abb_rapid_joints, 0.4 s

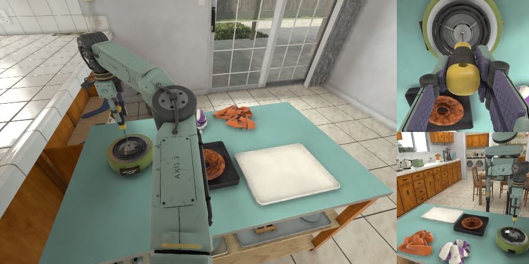R joints 24 106 -88 52 -79 101 -43, 879 37 252, 0 0 -100, 96 -30 0, 31. Torso joints 608. Base. Head -22 40. Camera 234 -32 643, 71 -29 -64, -37 -93 0
MoveAbsJ [23.8,105.8,-88.1,52.3,-78.8,101.1,-42.9], vmax, fine, tool0;
g_MoveTo 31.3;
Set_torso [608.0];
Set_base [0.0,0.0,0.0];
Set_head [-21.9,40.0];

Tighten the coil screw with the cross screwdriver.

MoveAbsJ [23.7,106.7,-90.8,52.7,-76.5,99.8,11.6], vmax, fine, tool0;
g_MoveTo 1.0;
Set_base [-0.2,-0.1,0.0];
